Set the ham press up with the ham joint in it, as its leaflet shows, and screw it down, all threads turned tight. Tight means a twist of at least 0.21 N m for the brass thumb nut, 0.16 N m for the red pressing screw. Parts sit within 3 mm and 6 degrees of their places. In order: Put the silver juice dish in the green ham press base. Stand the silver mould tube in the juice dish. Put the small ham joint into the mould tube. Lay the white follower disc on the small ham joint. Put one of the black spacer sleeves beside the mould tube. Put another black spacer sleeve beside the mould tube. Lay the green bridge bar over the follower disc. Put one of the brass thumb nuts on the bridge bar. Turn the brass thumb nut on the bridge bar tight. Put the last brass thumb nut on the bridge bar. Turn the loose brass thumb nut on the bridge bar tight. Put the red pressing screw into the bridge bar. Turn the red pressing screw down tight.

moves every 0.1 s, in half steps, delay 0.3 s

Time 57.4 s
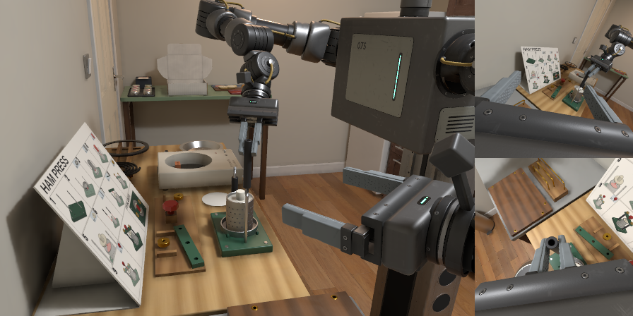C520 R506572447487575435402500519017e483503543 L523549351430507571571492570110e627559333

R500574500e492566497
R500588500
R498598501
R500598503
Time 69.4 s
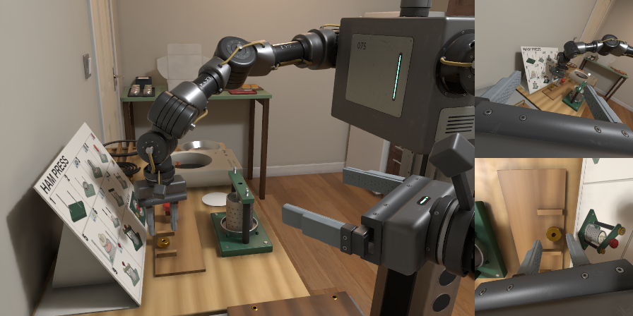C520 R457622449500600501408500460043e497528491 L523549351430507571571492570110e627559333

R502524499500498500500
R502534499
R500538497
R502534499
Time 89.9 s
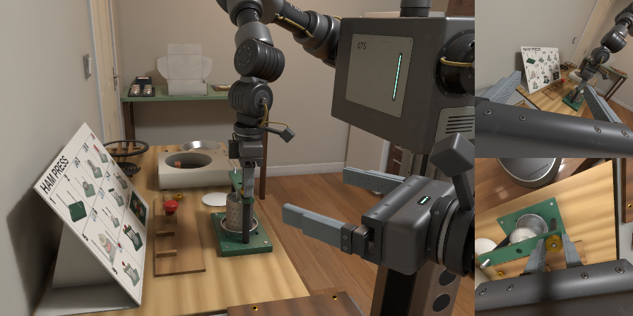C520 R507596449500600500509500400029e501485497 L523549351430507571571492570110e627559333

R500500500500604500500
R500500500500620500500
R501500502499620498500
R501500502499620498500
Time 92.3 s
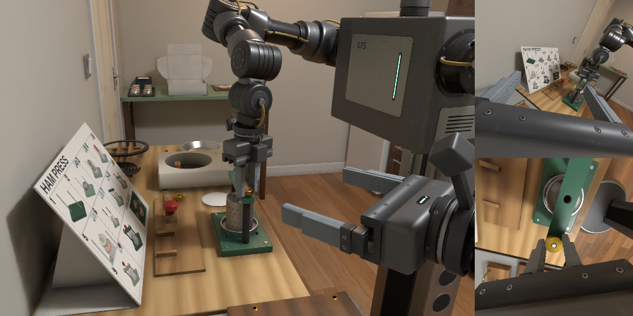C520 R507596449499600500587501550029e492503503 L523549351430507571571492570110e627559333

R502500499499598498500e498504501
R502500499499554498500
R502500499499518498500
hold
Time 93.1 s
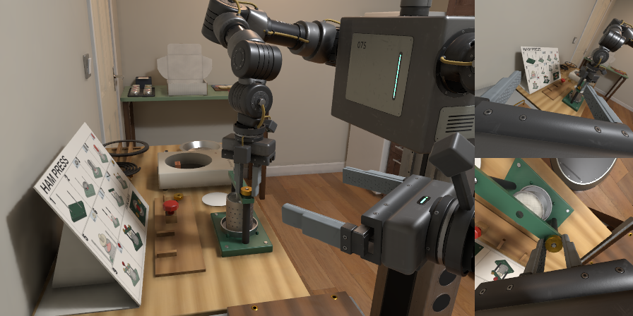C520 R507596449499600500591500458029e492503503 L523549351430507571571492570110e627559333

hold
R500500500500492500500
R498500501500454500500
R500500503500412500500
R501500502500384500500e509474495
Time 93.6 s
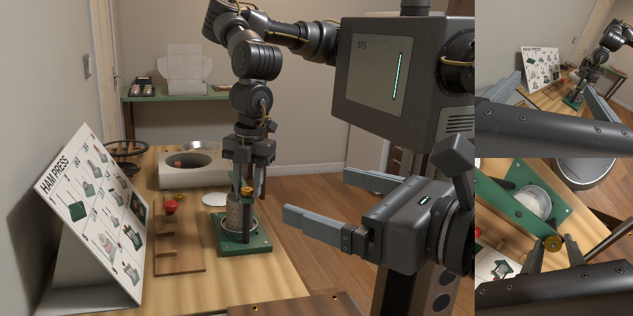C520 R507596449499600500591500458037e492503503 L523549351430507571571492570110e627559333

R502500499500380500500
R500500500500378500500
R500500500500380500500e510472494
R498498501500378500500
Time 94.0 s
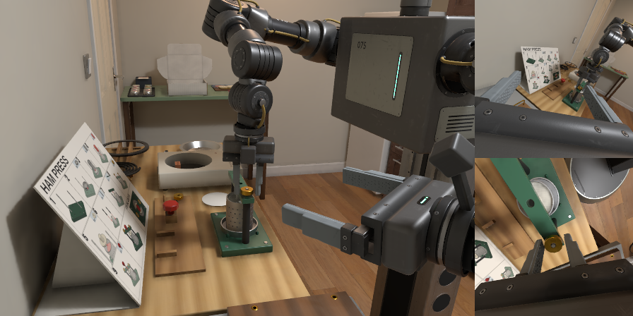C520 R507596449500600500599500514037e493499502 L523549351430507571571491570110e627559333

R498498501500378500500
R501500502500378500500
R501500502500378500500e516472488
R500500500498380501500
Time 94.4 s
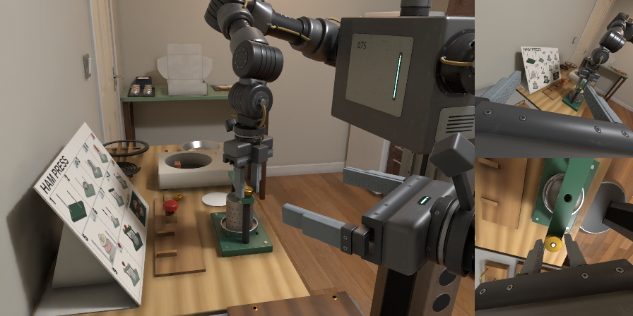C520 R507596449500600500559500581037e495494501 L523549351430507571571492570110e627559333

R498498501498380501500
R500500500500378500500
R500500500500378500500e508490493
R500500500500378500500
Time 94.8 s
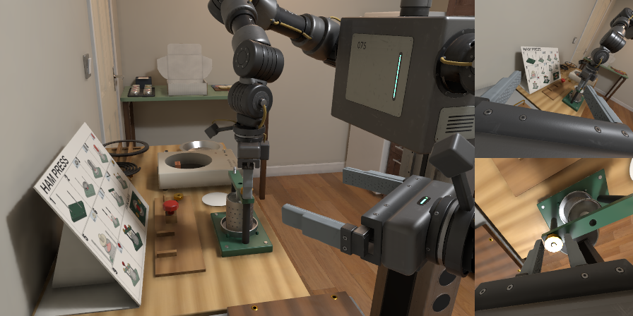C520 R507596449500600500482500598037e498489499 L523549351430507571571491570110e627559333

R498498501498380501500e501496502
R498500501500378500500e502500499
R501500502500378500500e497506503
R500500500500378500500e500500500
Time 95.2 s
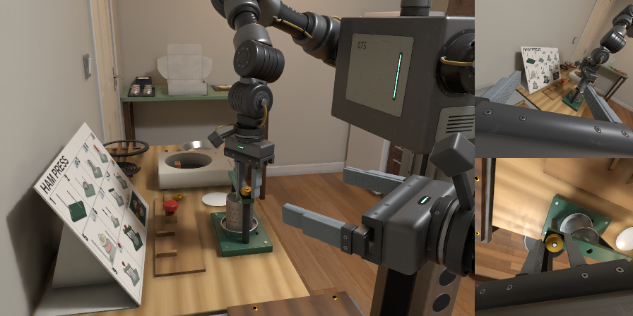C520 R507596449500600500417500555037e500487498 L523549351430507571571492570110e627559333

R500500500500380500500e502496499
R500500500500378500500e500500500
R501500502500378500500e500500500
R501500502500378500500e497504503
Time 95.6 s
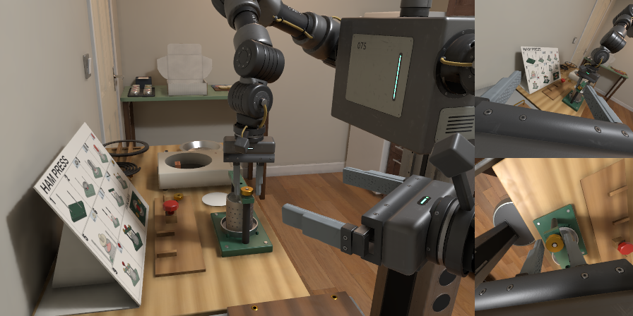C520 R507596449500600500402500478037e500487498 L523549351430507571571491570110e627559333

R498498501498378501500
R500500500500378500500e498502501
R500500500500386500500
R500500500500424500500
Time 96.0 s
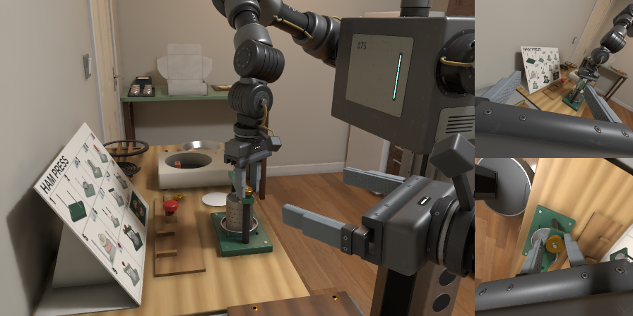C520 R507596449500600500448500415037e500487498 L523549351430507571571492570110e627559333

hold
hold
R501500502500500500500
hold
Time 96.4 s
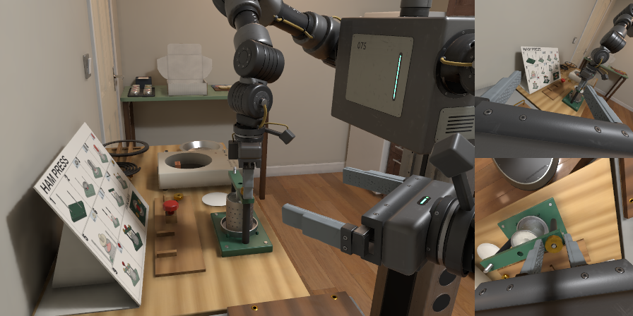C520 R507596449500600500509500400037e500487497 L523549351430507571571491570110e627559333

R500500500500500500484
hold
hold
hold
R501500502500524500500
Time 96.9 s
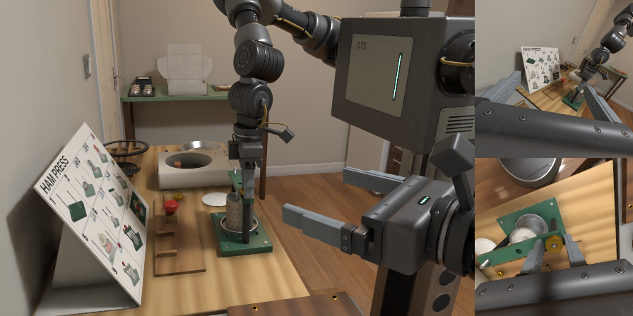C520 R507596449500600500510500400030e500487497 L523549351430507571571492570110e627559333

R501500502500568500500
R501500502500604500500
R501500502500620500500
R501500502500622500500
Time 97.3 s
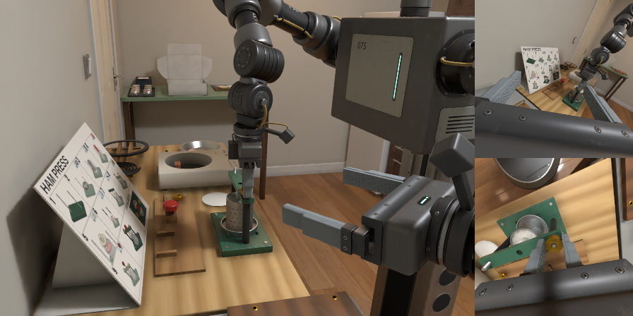C520 R507596449500600500501500400029e500487498 L523549351430507571571492570110e627559333

R501500502499622498500
R501500502499622498500
R501500502499622498500
R501500502500622500500
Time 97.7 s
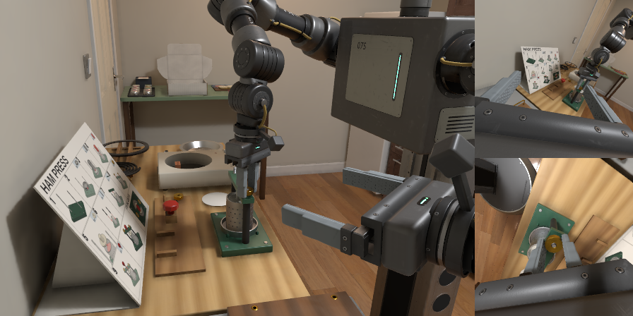C520 R507596449500600500423500436029e496493500 L523549351430507571571491570110e627559333

R501500502500622500500
R501500502500622500500e491524505
R501500502499622498500
R501500502499622498500
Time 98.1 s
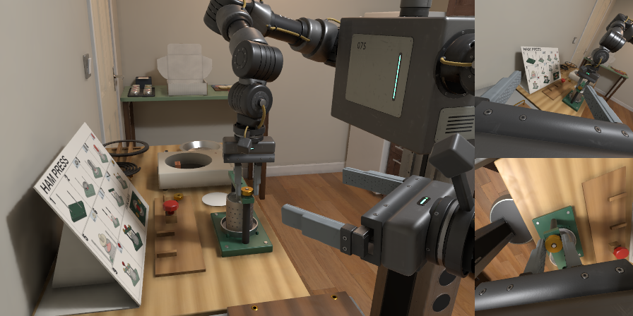C520 R507596449500600500401500510029e494499502 L523549351430507571571491570110e627559333

R504500502499622498500e492520507
R504500502499624498500e500502500
R504500502499622498500
R503500500499622498500e500502500
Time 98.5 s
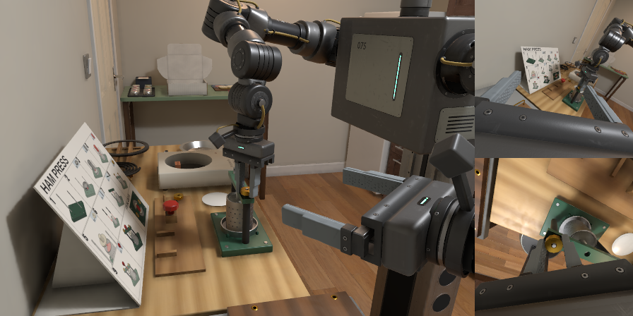C520 R507596449499600500439500579029e492503503 L523549351430507571571491570110e627559333

R503500500499622498500e500498500
R503500500499622498500
R503500500499624498500e500498500
R503500500499622498500e500502500
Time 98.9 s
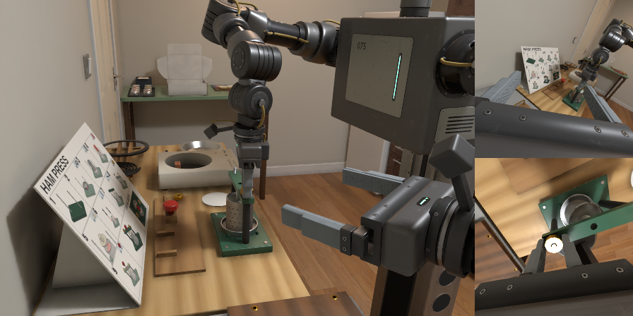C520 R506596449499600500505500600029e492503503 L523549351430507571571491570110e627559333

R503500500499622498500e500502500
R503500500499622498500e502500499
R503500500499622498500
R503500500499622498500e503494497
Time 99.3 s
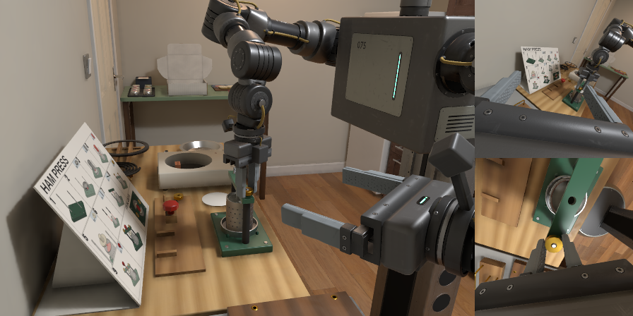C520 R507596449499600500582500557029e492503503 L523549351430507571571491570110e627559333

R503500500499622498500e502498499
R503500500499598498500
R502500499499556498500
hold
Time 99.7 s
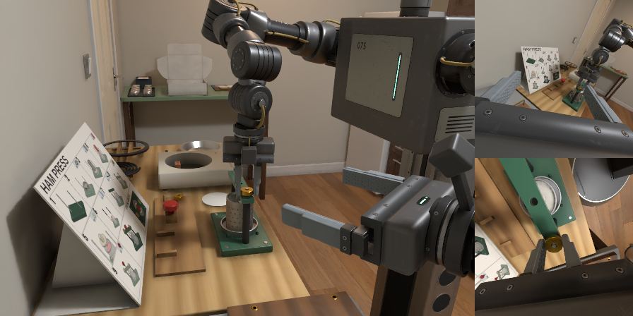C520 R507597449500600500598500481029e492502503 L523549351430507571571492570110e627559333

hold
hold
R502500499500500500510
R502500499500500500508
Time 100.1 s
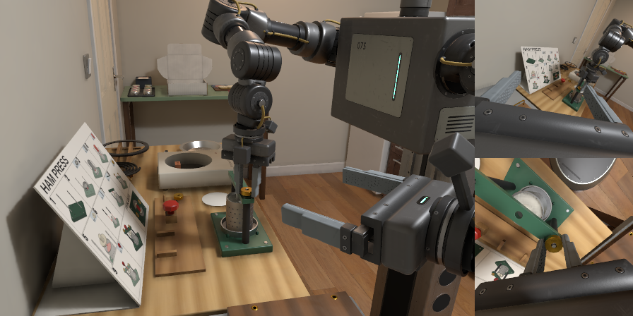C520 R507597449500600500590500457029e492503503 L523549351430507571571492570110e627559333

hold
hold
R500500503500492500500
R500500503500456500500
R500500503500414500500
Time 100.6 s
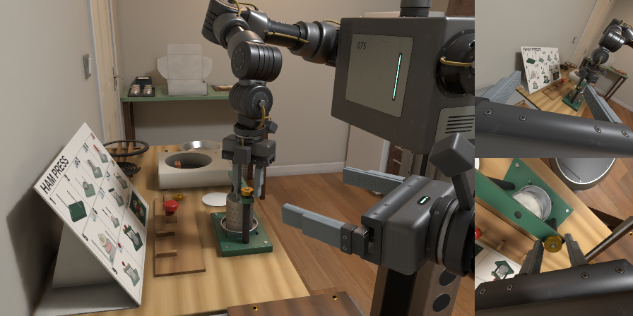C520 R507597449500600500590500457039e492504503 L523549351430507571571492570110e627559333

R500498500500388500500e509472495
R502498499500382500500
R500500500500380500500
R500500500500380500500e510474494
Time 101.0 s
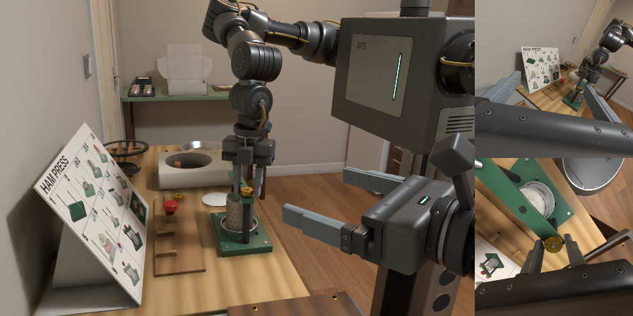C520 R507597449500600500600500491037e493501503 L523549351430507571571492570110e627559333

R498500501500380500500
R498498501498382501500
R501500502500382500500e512474492
R500500500500382500500
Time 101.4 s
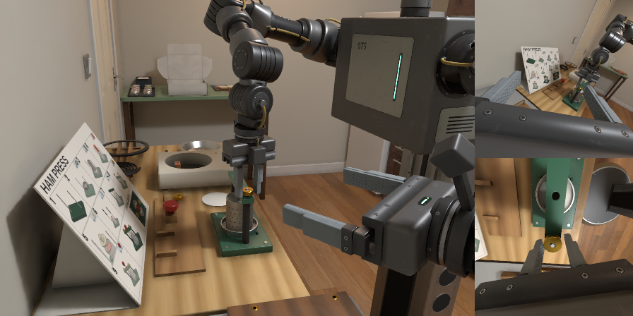C520 R507597449500600500576500565037e495496501 L523549351430507571571492570110e627559333

R500500500500380500500
R500500500498380501500e516472488
R501500502500380500500
R501498502500380500500e512482492
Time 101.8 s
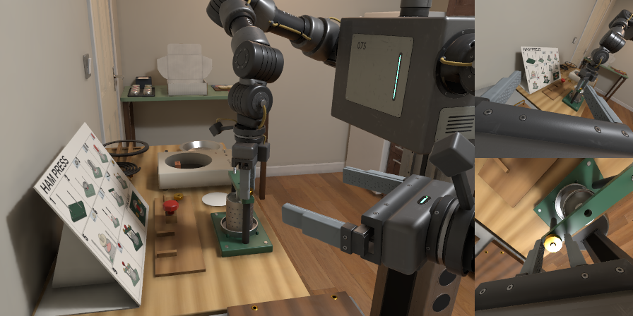C520 R507597449500600500509500600037e497492499 L523549351430507571571492570110e627559333

R500498500500382500500e503494500
R498498501498384501500
R498500501498382501500e498500501
R500500500500382500500
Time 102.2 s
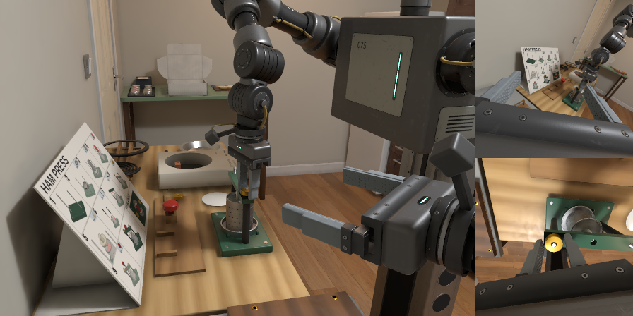C520 R507597449500600500443500582037e499488498 L523549351430507571571492570110e627559333

R502500499500380500500e496510501
R500500500500380500500
R500500500500382500500e495506504
R498500501500382500500
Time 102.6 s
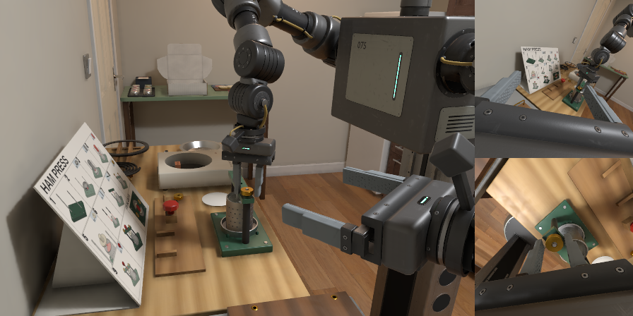C520 R507597449500600500402500519037e500488498 L523549351430507571571492570110e627559333

R498500501500382500500e498502501
R498500501500390500500e500500500
R500500500500424500500
R501500502500466500500
